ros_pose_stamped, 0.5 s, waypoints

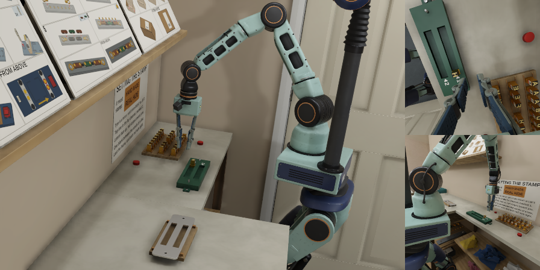R 475 98 917, 0 -1 -100, 98 22 0, 24. Base. Camera -293 1864 1665, 34 -87 -35, -91 -40 10
pose: {position: {x: 0.4751, y: 0.0977, z: 0.9172}, orientation: {x: 0.624, y: 0.781, z: -0.003, w: 0.001}}
gripper: {position: 0.0241}
base: {forward: 0.0000, left: 0.0000, turn_left: 0.000}

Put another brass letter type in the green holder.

pose: {position: {x: 0.6299, y: 0.0745, z: 0.9031}, orientation: {x: 0.624, y: 0.782, z: 0.001, w: -0.001}}
base: {forward: -0.0001, left: -0.0002, turn_left: 0.000}
